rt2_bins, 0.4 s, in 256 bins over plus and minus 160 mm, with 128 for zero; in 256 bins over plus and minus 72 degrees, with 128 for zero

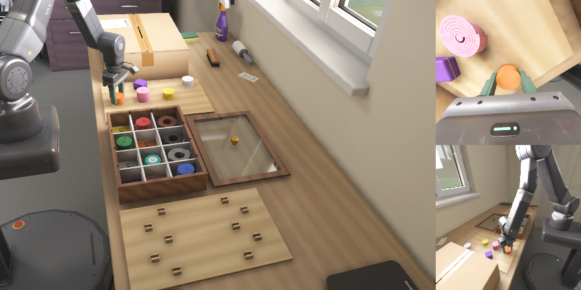R 384 289 29, 0 0 -100, -60 -80 0, 49. Base. Camera 290 -1059 853, 29 73 -62, 95 -31 8

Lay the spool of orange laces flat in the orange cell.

0 128 128 148 128 128 128 153 128 128 128
